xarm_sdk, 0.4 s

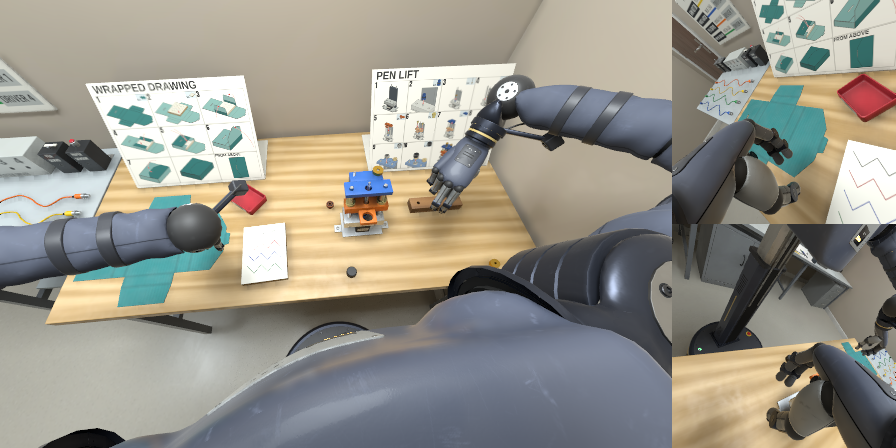R 320 -376 183, -1 4 -100, -46 89 5, 36, tips 15 21 124, 23 72 126, 6 72 126, -10 40 66, -21 40 59. L 440 160 132, 0 0 -100, -80 -60 0, 30, tips 15 -24 124, 24 -70 125, 6 -69 125, -10 -40 67, -21 -39 60. Base. Head -21 61. Camera 112 -24 642, 46 -18 -87, -36 -93 0
right.set_servo_cartesian([319.6, -376.4, 183.3, 177.4, 0.5, -152.7])
right.set_gripper_position(315)
right.move_thumb(15.3, 21.4, 124.3)
right.move_index(23.5, 71.7, 125.6)
right.move_middle(6.5, 72.2, 125.7)
right.move_ring(-10.2, 40.4, 65.7)
right.move_little(-21.0, 39.5, 59.2)
left.set_servo_cartesian([440.2, 159.8, 131.7, 179.9, -0.3, -53.1])
left.set_gripper_position(269)
left.move_thumb(14.7, -24.0, 124.3)
left.move_index(23.5, -69.6, 125.3)
left.move_middle(6.1, -69.3, 125.4)
left.move_ring(-9.7, -40.1, 66.6)
left.move_little(-21.5, -39.2, 59.8)
base.move(0.0, 0.0, 0.0)
head.move(-21.3, 60.6)

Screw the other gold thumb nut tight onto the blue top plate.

right.set_servo_cartesian([251.2, -439.4, 124.5, 176.8, -0.1, -127.1])
right.move_thumb(15.3, 21.0, 124.3)
right.move_index(23.4, 72.2, 125.6)
right.move_ring(-10.3, 40.3, 65.5)
right.move_little(-21.4, 39.5, 58.6)
left.set_servo_cartesian([440.3, 159.7, 131.7, 179.9, -0.3, -53.1])
left.set_gripper_position(270)
left.move_thumb(15.4, -23.5, 124.3)
left.move_index(23.6, -69.6, 125.3)
left.move_middle(5.4, -69.4, 125.2)
left.move_ring(-10.0, -40.2, 66.9)
left.move_little(-21.3, -39.2, 59.9)
head.move(-21.2, 60.6)
